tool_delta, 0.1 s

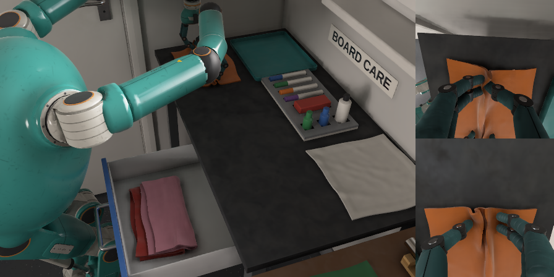R 0 803 1179, -1 100 0, -95 -1 -31, 41, tips 0 -30 145, 12 28 146, -12 28 146. L -59 776 1361, 0 100 -1, 95 1 30, 0, tips 0 7 143, 12 -8 145, -12 -8 145. Base. Camera 1622, -1 68 73, 100 1 0

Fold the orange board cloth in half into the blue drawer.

R500500502500500500481t500514496i500489498m500489498 L500500500t500483491i500514494m500512495 B500500500
